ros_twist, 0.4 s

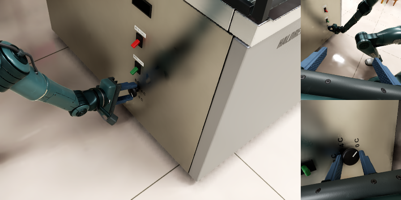R 434 -552 193, 74 -57 -36, -33 16 -93, 39. L 345 86 591, -23 -83 -50, -95 30 -5, 110. Camera -276 -736 1036, 63 10 -77, 24 -97 7

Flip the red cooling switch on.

right_twist: {linear: {x: -0.003, y: 0.005, z: 0.000}, angular: {x: 0.00, y: 0.00, z: 0.00}}
right_gripper: {position: 0.053}
left_twist: {linear: {x: 0.000, y: 0.000, z: 0.000}, angular: {x: 0.00, y: 0.00, z: 0.00}}
left_gripper: {position: 0.110}
